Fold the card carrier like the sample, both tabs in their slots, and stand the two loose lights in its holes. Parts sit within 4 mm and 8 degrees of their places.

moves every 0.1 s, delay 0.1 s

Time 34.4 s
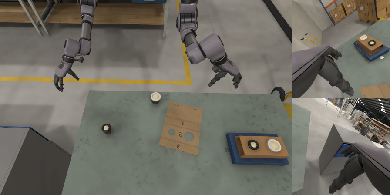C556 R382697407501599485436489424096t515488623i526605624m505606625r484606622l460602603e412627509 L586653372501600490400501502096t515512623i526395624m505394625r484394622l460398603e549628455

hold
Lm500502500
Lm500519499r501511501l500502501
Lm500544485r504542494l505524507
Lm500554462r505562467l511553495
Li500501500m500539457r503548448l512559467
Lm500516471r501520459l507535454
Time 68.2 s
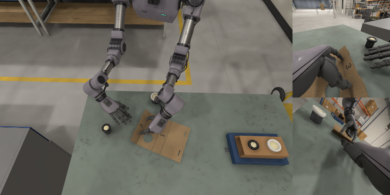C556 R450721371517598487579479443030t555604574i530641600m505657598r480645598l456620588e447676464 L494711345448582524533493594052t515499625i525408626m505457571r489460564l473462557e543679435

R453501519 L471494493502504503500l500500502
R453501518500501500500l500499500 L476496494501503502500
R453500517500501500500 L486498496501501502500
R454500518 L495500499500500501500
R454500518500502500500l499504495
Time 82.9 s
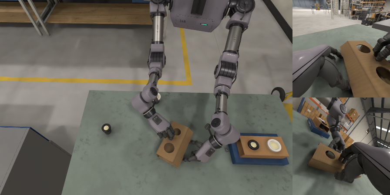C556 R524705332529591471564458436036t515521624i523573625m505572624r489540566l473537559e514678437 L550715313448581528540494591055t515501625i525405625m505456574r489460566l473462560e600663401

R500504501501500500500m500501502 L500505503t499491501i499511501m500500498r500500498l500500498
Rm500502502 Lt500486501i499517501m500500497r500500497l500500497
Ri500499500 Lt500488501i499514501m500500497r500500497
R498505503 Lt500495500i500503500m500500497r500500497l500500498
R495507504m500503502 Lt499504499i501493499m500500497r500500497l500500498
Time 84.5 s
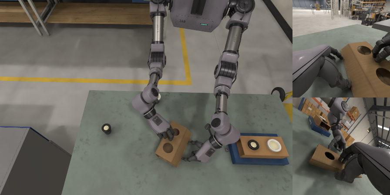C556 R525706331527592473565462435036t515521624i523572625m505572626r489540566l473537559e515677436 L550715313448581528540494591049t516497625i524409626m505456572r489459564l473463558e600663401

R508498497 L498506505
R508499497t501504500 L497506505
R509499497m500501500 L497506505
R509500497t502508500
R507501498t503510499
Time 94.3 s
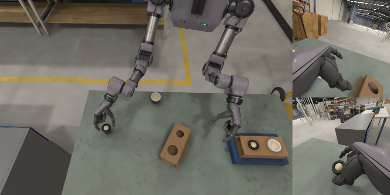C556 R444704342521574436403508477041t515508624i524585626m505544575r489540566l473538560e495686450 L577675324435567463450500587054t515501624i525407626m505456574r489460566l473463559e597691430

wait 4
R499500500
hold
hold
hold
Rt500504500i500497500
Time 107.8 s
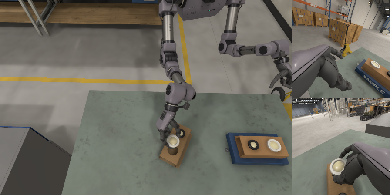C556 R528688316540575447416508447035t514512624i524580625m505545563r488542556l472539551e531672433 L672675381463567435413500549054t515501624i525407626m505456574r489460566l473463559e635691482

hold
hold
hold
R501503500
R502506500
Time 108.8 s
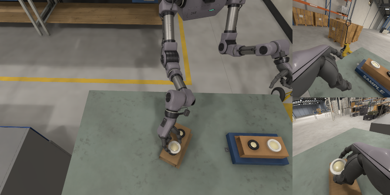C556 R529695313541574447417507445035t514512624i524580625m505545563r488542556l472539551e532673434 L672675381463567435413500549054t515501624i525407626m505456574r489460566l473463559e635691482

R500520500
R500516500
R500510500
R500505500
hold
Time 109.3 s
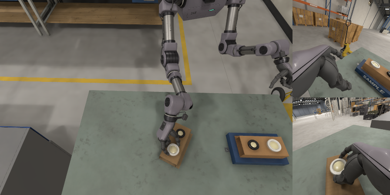C556 R529703313541574447417507445035t515512624i524580625m505545563r488542556l472539551e532674434 L672675381463567435413500549054t515501624i525407626m505456574r489460566l473463559e635691482

hold
R500501500t501510499i499491499r500501500l500501500
R500500500t500503500i499497500
Rt500499500i500501500r500499500l500499500
R501498500500500500500r500499500l500499500
R501496501t500499500
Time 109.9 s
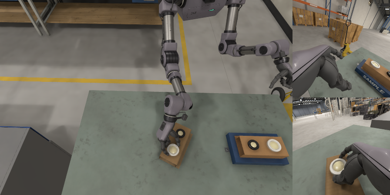C556 R529703313541574447417508445038t516511624i524582625m505545563r488542556l472539551e532674434 L672675381463567435413500549054t515501624i525407626m505456574r489460566l473463559e635691482

R500492500t500499500i500501500
R500486500t500497500i500502500
R500479500t500493500i501507500m500499503r500499503l500499502
R500475500t500491500i501509500m500499507r500499505l500499504
R498473501t500489500i501510500m500498507r500499507l500500506
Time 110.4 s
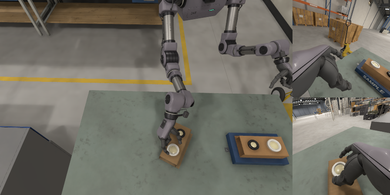C556 R529696314541574447417507445045t516506624i524587625m505544565r488541558l473538552e532673434 L672675381463567435413500549054t515501624i525407626m505456574r489460566l473463559e635691482

R493477509t500489500i501510500m500500506r500499506l500499505
R486484518t500489499i501510500m500500504r500500504l500499504
R479488527t500491498i501509499m500501503r500500502
R475484531t500495499r500500501
R474482533m500500501r500500501l500500501
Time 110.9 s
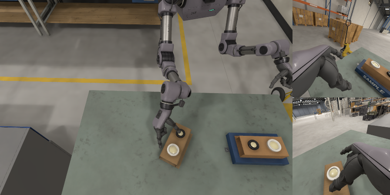C556 R522686322541574447417507445069t515489623i526604625m505544573r489540565l473537559e526677437 L672675381463567435413500549054t515501624i525407626m505456574r489460566l473463559e635691482

R474483533
R477485529
R482488523
R490493513
hold
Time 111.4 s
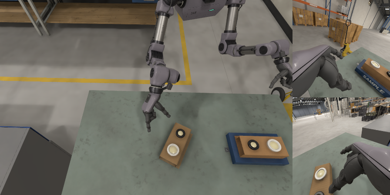C556 R510678337541574447417507445071t515488623i526605625m505543574r489540566l473537560e509684447 L672675381463567435413500549054t515501624i525407626m505456574r489460566l473463559e635691482

hold
hold
hold
hold
hold
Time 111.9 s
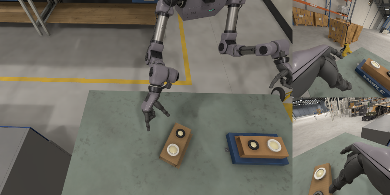C556 R510678337541574447417507445071t515488623i526605625m505543574r489540566l473537560e509684447 L672675381463567435413500549054t515501624i525407626m505456574r489460566l473463559e635691482

hold
hold
hold
hold
hold
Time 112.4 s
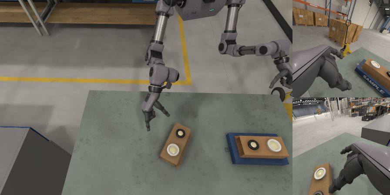C556 R510678337541574447417507445071t515488623i526605625m505543574r489540566l473537560e509684447 L672675381463567435413500549054t515501624i525407626m505456574r489460566l473463559e635691482

done
